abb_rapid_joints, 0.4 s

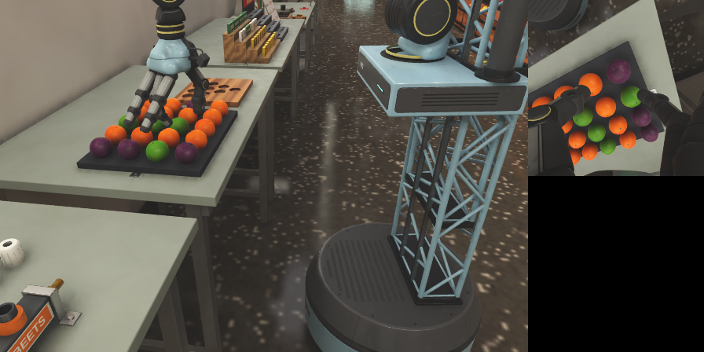R joints -7 30 10 111 -7 40 -29, 651 159 966, 0 0 -100, 63 77 0, 71, tips 0 -52 176, 30 125 157, 0 43 178, -30 125 157. Torso joints 518. Camera 448 1068 1318, 1 -86 -51, -100 0 -2
MoveAbsJ [-7.4,30.1,9.6,110.6,-7.5,40.1,-29.2], vmax, fine, tool0;
g_MoveTo 71.4;
Set_thumb [0.0,-51.5,176.1];
Set_index [30.3,125.1,156.7];
Set_middle [0.0,43.2,177.9];
Set_ring [-30.3,125.1,156.7];
Set_torso [518.4];

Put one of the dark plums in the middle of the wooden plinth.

MoveAbsJ [-10.4,33.0,6.7,110.9,-6.1,36.4,-20.2], vmax, fine, tool0;
g_MoveTo 70.3;
Set_thumb [0.0,-48.7,176.1];
Set_index [30.3,123.9,156.6];
Set_middle [0.0,46.1,178.0];
Set_ring [-30.3,123.9,156.6];
